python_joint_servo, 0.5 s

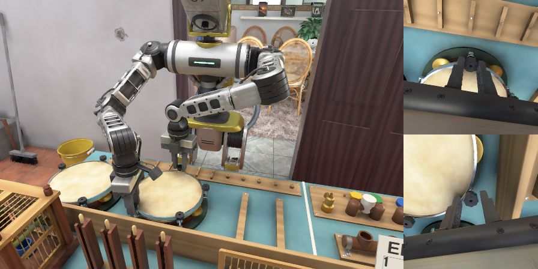R joints 60 15 -58 68 -126 98 123, 533 -102 877, 0 0 -100, 99 15 0, 33. L joints 93 6 -112 105 -93 68 96, 322 -33 878, 0 0 -100, 7 100 0, 22. Torso joints 436. Base. Camera 998 214 1398, -85 -21 -48, -25 97 0
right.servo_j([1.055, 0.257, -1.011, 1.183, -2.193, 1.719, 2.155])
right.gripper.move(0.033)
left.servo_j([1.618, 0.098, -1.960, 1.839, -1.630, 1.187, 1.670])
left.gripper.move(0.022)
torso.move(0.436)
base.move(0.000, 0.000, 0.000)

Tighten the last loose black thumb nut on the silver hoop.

right.servo_j([1.139, 0.292, -1.162, 1.174, -2.058, 1.647, 1.046])
left.servo_j([1.640, 0.090, -1.978, 1.839, -1.611, 1.165, 0.522])
left.gripper.move(0.000)
torso.move(0.435)
